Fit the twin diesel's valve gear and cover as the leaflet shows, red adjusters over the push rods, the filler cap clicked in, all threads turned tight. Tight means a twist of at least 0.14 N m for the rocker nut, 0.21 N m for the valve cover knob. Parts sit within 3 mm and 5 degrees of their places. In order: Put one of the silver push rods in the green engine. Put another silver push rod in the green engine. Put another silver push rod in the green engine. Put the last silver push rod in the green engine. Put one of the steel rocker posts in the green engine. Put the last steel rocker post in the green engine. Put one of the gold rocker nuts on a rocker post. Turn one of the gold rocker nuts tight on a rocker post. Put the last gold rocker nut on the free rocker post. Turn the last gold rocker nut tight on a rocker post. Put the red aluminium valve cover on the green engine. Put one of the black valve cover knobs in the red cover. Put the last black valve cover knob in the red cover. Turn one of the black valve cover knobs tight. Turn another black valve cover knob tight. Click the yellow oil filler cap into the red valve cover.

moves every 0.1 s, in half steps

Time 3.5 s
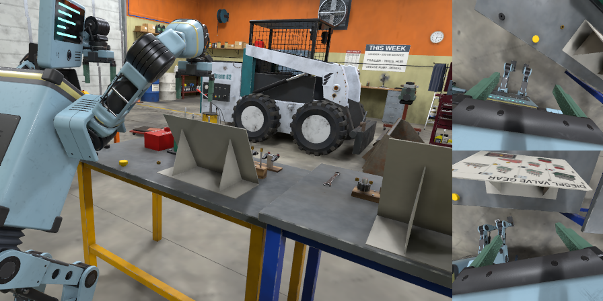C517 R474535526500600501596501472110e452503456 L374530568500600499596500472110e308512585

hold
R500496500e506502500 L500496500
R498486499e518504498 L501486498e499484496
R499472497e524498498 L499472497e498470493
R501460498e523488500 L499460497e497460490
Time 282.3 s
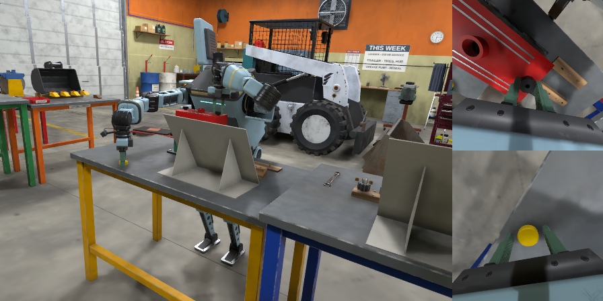C517 R388623591500600500477500597060e402559667 L496564634499600500598501482029e549536584

L500496500498504499500
hold
hold
L499496502498544499500
L499496502496582499500
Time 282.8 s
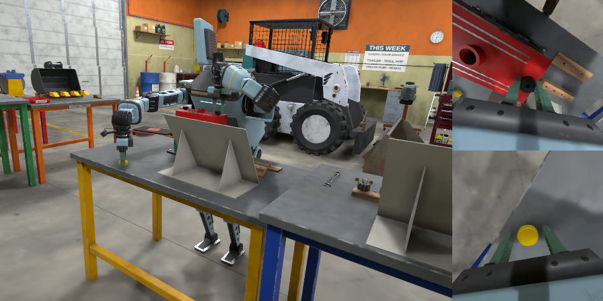C517 R388623591500600500477500597060e402559667 L496564634499600500592501461029e548538583

L499496502496562499500e484514497
L499496502498524499500
hold
hold
L499496502498544499500e489502502
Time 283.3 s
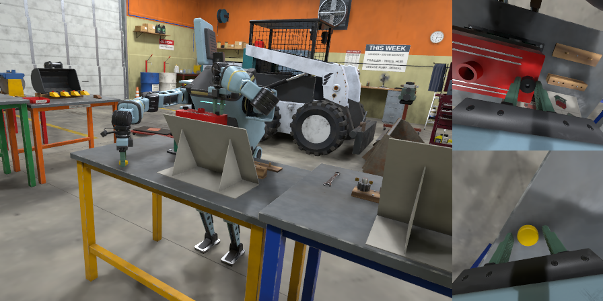C517 R388623591500600500477500597060e402559667 L496564634499600500581501441029e546540583

L499496502498582499500e494502500
L499496502498564499500
hold
hold
L499496502498502499500
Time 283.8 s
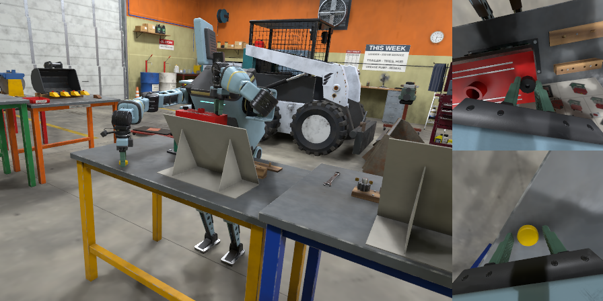C517 R388623591500600500477500597060e402559667 L496564634499600501554501416029e545542583

hold
L499496502498506499500e499490502
L499496502496540499500e497490501
L499496502496576499500e496494501
L499496502498566499500
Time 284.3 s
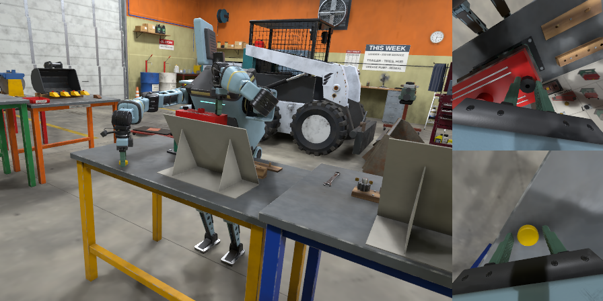C517 R388623591500600500477500597060e402559667 L496564634499600501523501403029e546541583

L499496502498532499500
hold
hold
R500500500500500500460 L499496502498504499521
R499500502500500500460
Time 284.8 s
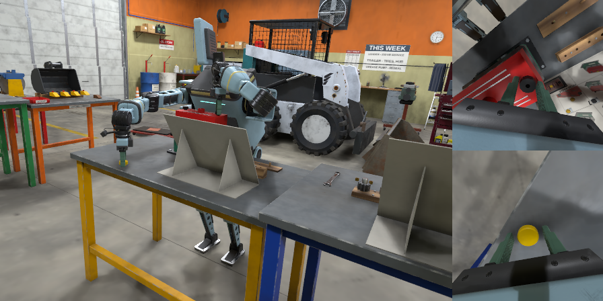C517 R388623591500600500477500597051e402559666 L496564634499600500517501401043e545542583

R499500502500500500460
R497500501500500500460
R498500499500500500490
R500500500500500500490
R502500501500500500490
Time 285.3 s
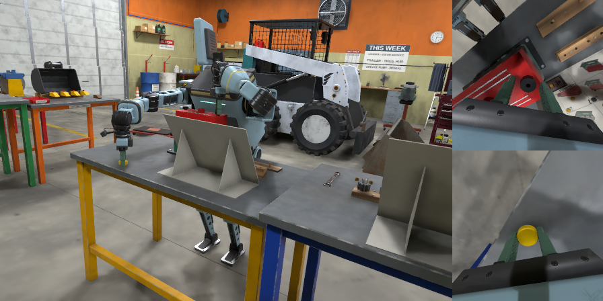C517 R388623591500600500477500597037e402559667 L496564634500600500516500401050e545541583

R500500500
hold
hold
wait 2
R506490502 L501492498e508488501
R519464511500498500500 L505470493500496500500e521462505
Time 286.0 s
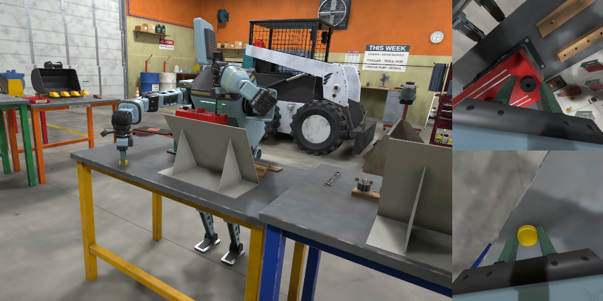C517 R388623592500600500477500597037e401558667 L496563634500600500516500401050e545540583

R537442522 L516458480500484500500e548446508
R557434537502496501500 L538466458500464500500e591448513
R572428542500494500500 L555476435500446500500e624454521
R585430549501492498500 L570482416500434500500e636472529
R588424550501492498500 L575480408500426500500e627494532
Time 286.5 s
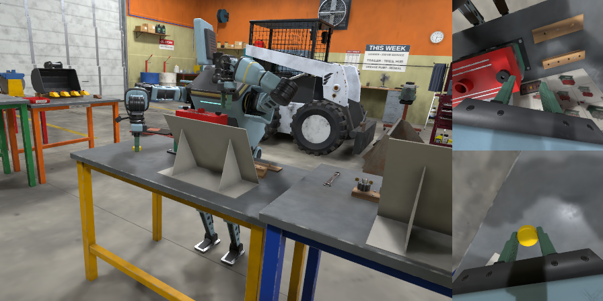C517 R404605601499600499473501596037e390546677 L507555620500600500551500414050e571529588

R590424553503492499500 L578480406500422500500e608516530
R590424553503492499500 L580482405498422499500e589524529
R590424553503492499500e502448511 L580482405499422497500e581514535
R590424553501494498500e508448507 L577484408499424497500e572496542
R590422553501494498500e514450503 L563486423499436497500e556488539
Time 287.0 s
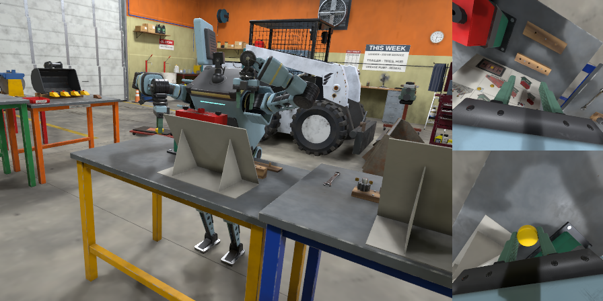C517 R428585615499600499466500594037e389533681 L528550595499600501595501470050e596532597

R590422551503492499500e522452499 L548488441498452499500e537490528
R590424551503492499500e527450495 L527494467498474499500e519492517
R590424551501492498500 L508498488
R590424553500492500500
R590430553500492500500 L498500499498500499500
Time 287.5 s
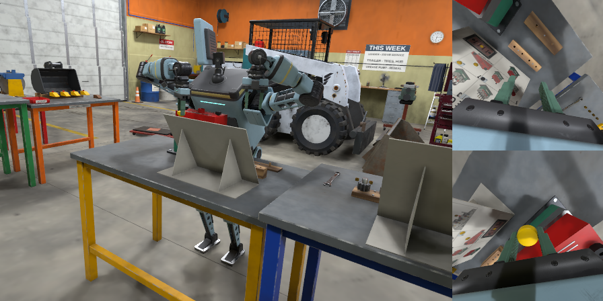C517 R452564629499600500459500591037e396519681 L534549587499600501600501492050e601530601

R580444545503494499500 L500500500
R560462534503496499500
R532480518
R511494506500498500500
hold
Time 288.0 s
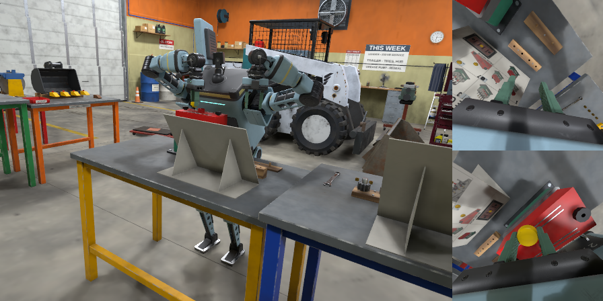C517 R465555637499600500456499590037e403513679 L534549587499600500600501492050e601530601

hold
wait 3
L498502499
hold
hold
hold
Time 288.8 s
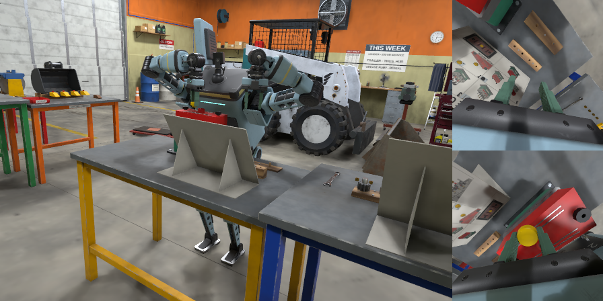C517 R465556637499600500455500589037e402513679 L534549587499600500600501492050e601530601

B495500500
B483500500
B470500500
B463500501
B468500501
